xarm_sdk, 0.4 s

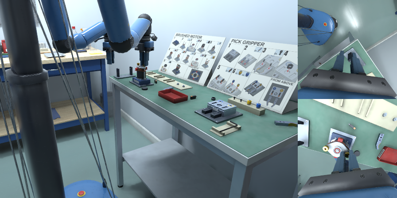R 483 34 126, 0 0 -100, 33 -95 0, 15. L 421 279 106, 0 0 -100, 85 53 0, 23. Base. Camera -318 -892 380, 63 69 -36, 74 -67 1
right.set_servo_cartesian([482.6, 33.5, 125.9, -179.9, 0.0, 19.0])
right.set_gripper_position(132)
left.set_servo_cartesian([420.6, 279.2, 105.6, 179.9, 0.2, 121.9])
left.set_gripper_position(212)
base.move(0.0, 0.0, 0.0)

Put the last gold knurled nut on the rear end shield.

right.set_servo_cartesian([482.8, 34.2, 122.8, -180.0, 0.0, -5.9])
right.set_gripper_position(80)
left.set_servo_cartesian([420.5, 279.1, 105.7, 179.9, 0.2, 121.9])
base.move(-0.1, -0.1, 0.0)
